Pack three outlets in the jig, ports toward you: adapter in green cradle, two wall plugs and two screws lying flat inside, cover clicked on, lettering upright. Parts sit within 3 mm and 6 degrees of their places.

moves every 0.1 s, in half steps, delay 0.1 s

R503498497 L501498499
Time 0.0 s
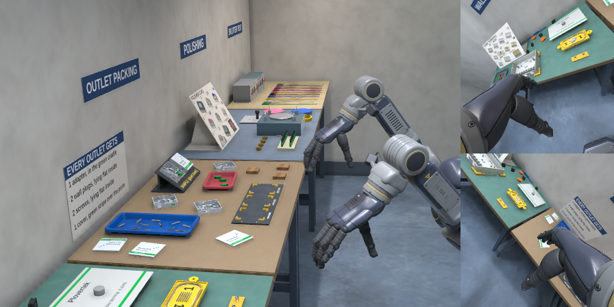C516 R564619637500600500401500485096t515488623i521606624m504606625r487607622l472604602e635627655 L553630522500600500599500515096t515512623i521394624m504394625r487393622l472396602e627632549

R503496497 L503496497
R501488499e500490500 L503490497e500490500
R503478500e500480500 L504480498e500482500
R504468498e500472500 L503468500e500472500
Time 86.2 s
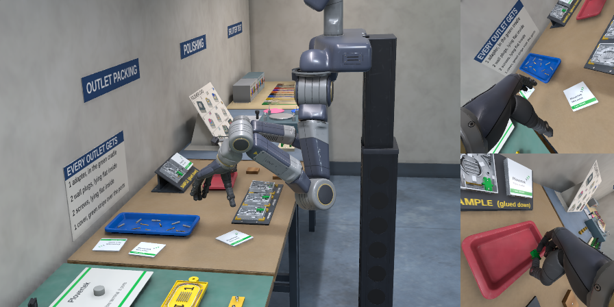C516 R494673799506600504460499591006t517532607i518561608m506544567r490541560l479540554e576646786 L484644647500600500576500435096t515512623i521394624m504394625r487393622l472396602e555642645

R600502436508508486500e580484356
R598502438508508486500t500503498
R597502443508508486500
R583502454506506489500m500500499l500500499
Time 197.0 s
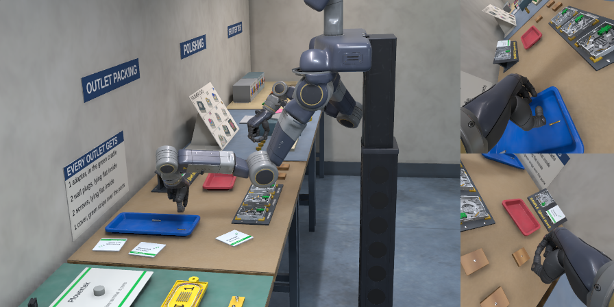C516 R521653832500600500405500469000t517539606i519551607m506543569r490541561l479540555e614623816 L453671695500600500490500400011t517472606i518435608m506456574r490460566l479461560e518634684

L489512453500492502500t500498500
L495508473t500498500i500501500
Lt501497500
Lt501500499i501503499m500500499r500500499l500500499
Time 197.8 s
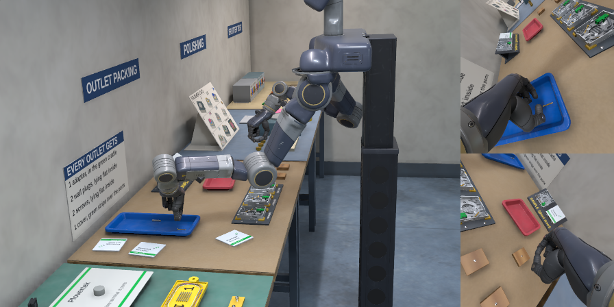C516 R521653832500600500405500469000t517539606i519551607m506543569r490541561l479540555e614623816 L450674686500600500495500400006t518469606i518439608m506457574r490460566l479461559e517634680

L506542499r501500500
L504536497
L504528497
L502518500
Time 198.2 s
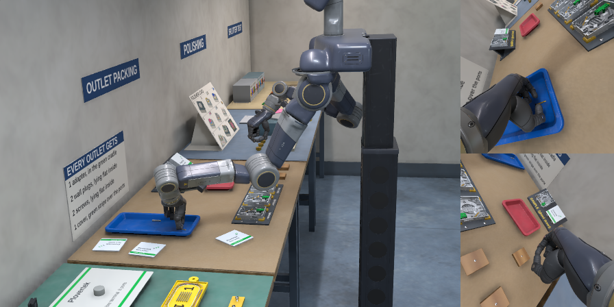C516 R521653832500600500405500469000t517539606i519551607m506543569r490541561l479540555e613623816 L451683686501600500496500400007t518469607i518438608m506456575r490460566l479461560e518635679

hold
Lt499500500
Lt499495500i500504501
hold
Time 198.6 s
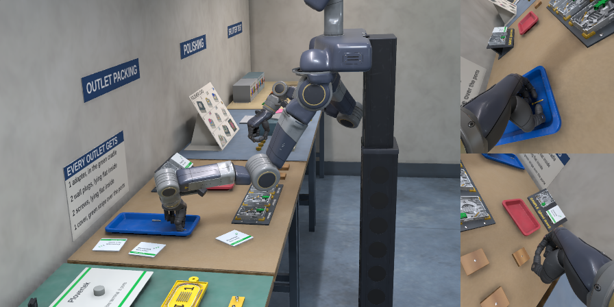C516 R521653832500600500405500469000t517539606i519551607m506543569r490541561l479540555e613623816 L451685686500600500496500400005t517468606i518439608m506457575r491460566l479461560e519635679

Li500505500
L502502498t500498500i500505500
Li500505500
Lt500499500i500505500
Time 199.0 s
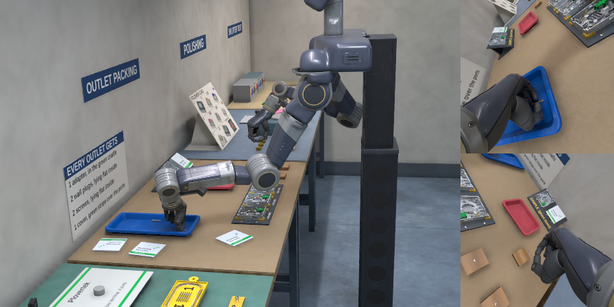C516 R521653832500600500405500469000t517539606i519551607m506543569r490541561l479540555e613623816 L451685686500600500496500400000t517463606i519445608m506457575r491460566l479461560e519635679

Lt500498500i500505500
Lt500497500i500503500
Lt500501500i500500501
Lt501498498i501502498m500500499r500500499l500500499
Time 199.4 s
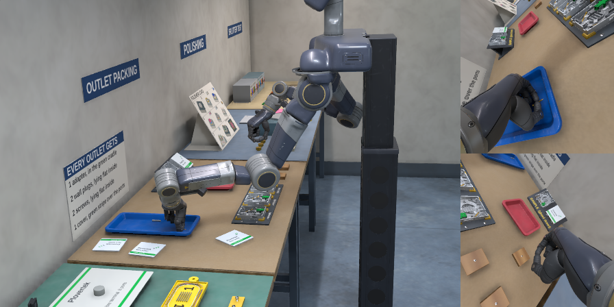C516 R521653832500600500405500469000t517539606i519551607m506543569r490541561l479540555e613623816 L451685686500600500496500400000t517462607i519447608m506457575r491460566l479461560e519635679

Lt501497498i501503498m500500497r500500497l500500497
hold
Li500503499m500500497r500500497l500500497
L502498498m500500497r499500497
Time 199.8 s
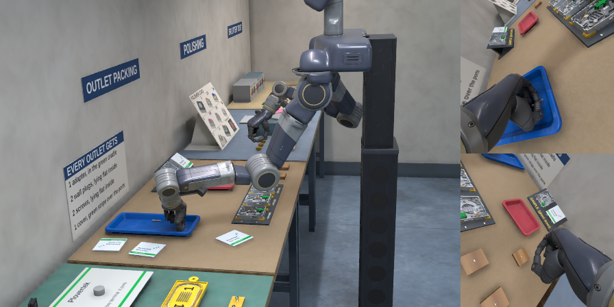C516 R521653832500600500405500469000t517539606i519551607m506543569r490541561l479540555e613623816 L451685686500600500496500400000t518462606i519448607m506457571r491460563l479461557e519635679

L502490498m500500497l500500498
L502480498i500504498m500500497r500500497l501499498
L502468500
L502464500t500496498i501504498m500500497r500499498l500499498
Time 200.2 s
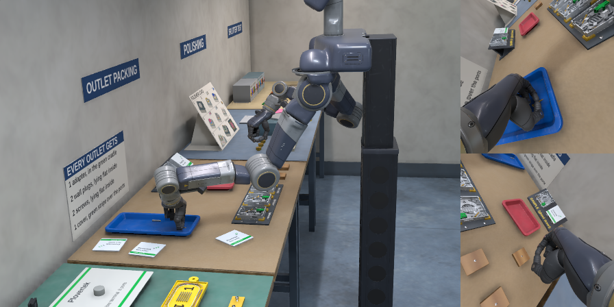C516 R521653832500600500405500469000t517539606i519551607m506543569r490541561l479540555e613623816 L451682686500600500496500400000t518462606i519448608m506456568r490460560l479460554e519635679

L502476498
L502492498
Lt500497499m500499498r500499499l500499499
hold
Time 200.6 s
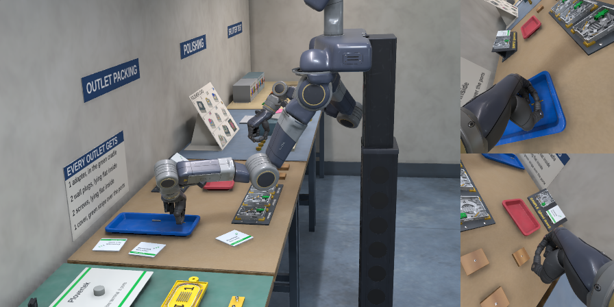C516 R521653832500600500405500469000t517539606i519551607m506543569r490541561l479540555e613623816 L451678686500600500496500400000t518462606i519448608m506456566r490459559l478459553e518635680

L504494501
L513476514498504500500
L526462532498510500500
L550474560496518499500
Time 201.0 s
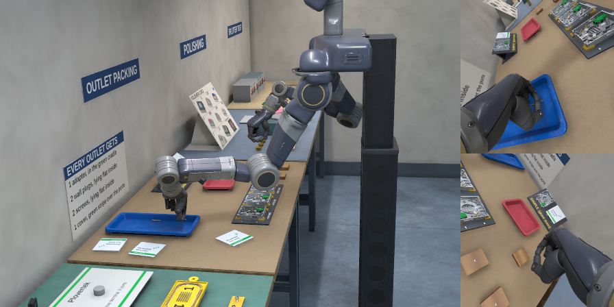C516 R521653832500600500405500469000t517539606i519551607m506543569r490541561l479540555e613623816 L453675688500600499494499400000t517462606i519448608m506455564r490459558l478458552e519635680

L571492584493524497500
L581500594493528497500e554520528
L579500595494530499500
L579500593494528499500
